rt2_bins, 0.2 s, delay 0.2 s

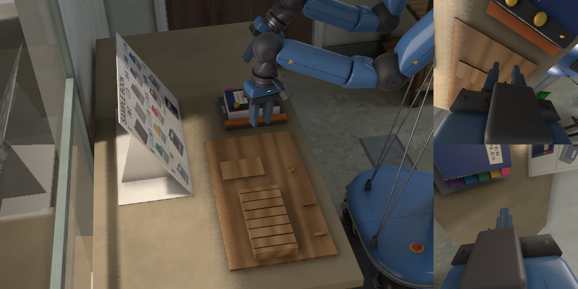R 603 -168 109, 64 6 -76, 77 0 64, 0. L 619 110 82, 9 1 -100, -95 -31 -9, 30. Base. Camera 877 1413 1109, -8 -76 -64, -99 14 -5

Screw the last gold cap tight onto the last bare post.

0 128 128 128 128 128 128 255 117 155 123 123 131 203 173 128 128 128
